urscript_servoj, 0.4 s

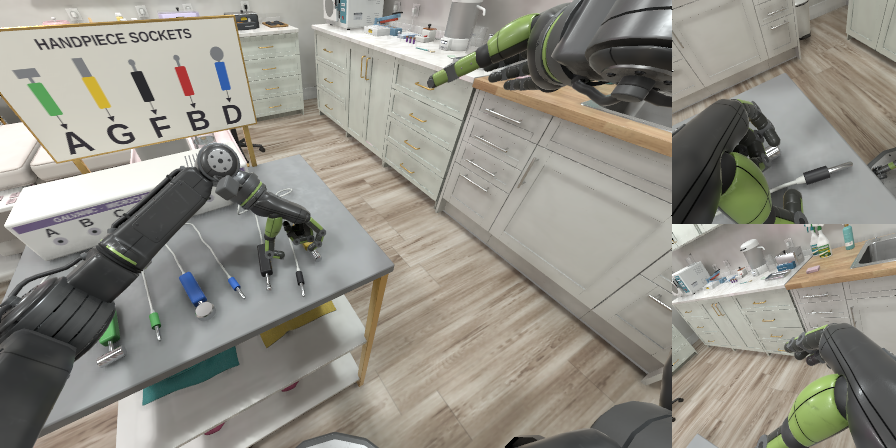R joints 130 67 -83 133 -119 98 -40, 444 -275 1216, 80 32 -50, 42 -91 8, 96, tips 15 -12 123, 21 106 124, 4 106 125, -13 107 122, -28 104 102. L joints 69 15 -58 73 100 -88 -24, 453 -24 893, -43 -3 -90, -9 100 1, 29, tips 17 -15 108, 16 -77 108, 6 -43 74, -10 -40 66, -22 -39 59. Torso joints 334. Base. Camera 102 -21 1307, 70 -16 -69, -23 -97 0
servoj([2.2681, 1.1745, -1.4553, 2.3199, -2.0694, 1.7127, -0.7063]) # right
rq_move(0) # right
set_thumb([0.015, -0.012, 0.123]) # right
set_index([0.021, 0.106, 0.124]) # right
set_middle([0.004, 0.106, 0.125]) # right
set_ring([-0.013, 0.107, 0.122]) # right
set_little([-0.028, 0.104, 0.102]) # right
servoj([1.1971, 0.2621, -1.0081, 1.2684, 1.7540, -1.5287, -0.4128]) # left
rq_move(177) # left
set_thumb([0.017, -0.015, 0.108]) # left
set_index([0.016, -0.077, 0.108]) # left
set_middle([0.006, -0.043, 0.074]) # left
set_ring([-0.010, -0.040, 0.066]) # left
set_little([-0.022, -0.039, 0.059]) # left
set_torso([0.334])
set_base([0.000, 0.000, 0.0000])

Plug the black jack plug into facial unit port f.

servoj([1.1871, 0.2618, -1.0110, 1.2659, 1.7478, -1.5227, -0.4213]) # left
rq_move(219) # left
set_thumb([0.017, -0.025, 0.107]) # left
set_index([0.018, -0.069, 0.107]) # left
set_little([-0.021, -0.039, 0.059]) # left
set_base([0.000, 0.000, -0.0001])
